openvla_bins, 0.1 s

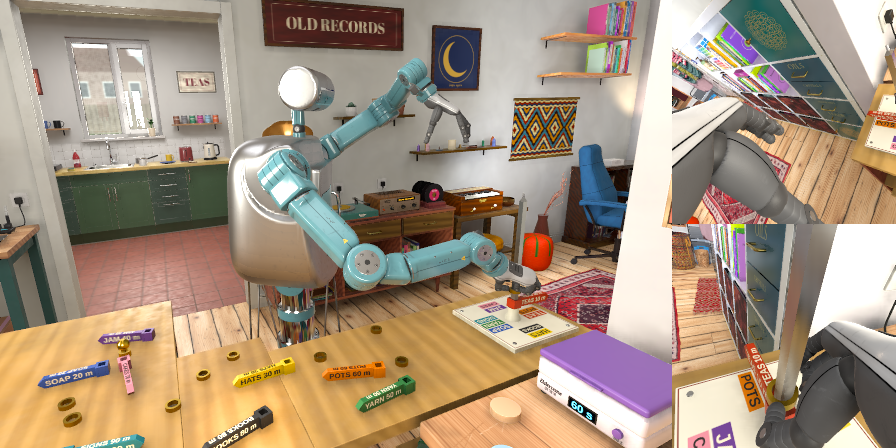R 485 184 1061, 23 66 71, 93 6 -36, 17, tips 16 22 106, 18 63 108, 6 44 65. L 337 -258 1205, 3 96 26, -99 0 12, 96, tips 15 12 123, 21 -106 124, 4 -106 125. Base. Camera 559, -3 -96 -26

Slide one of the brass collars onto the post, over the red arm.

128 132 129 128 128 128 45 128 127 129 128 130 128 128 128 128 128 128 128 128 128 128 255 128 128 128 128 128 128 128 128 128 128 128 128
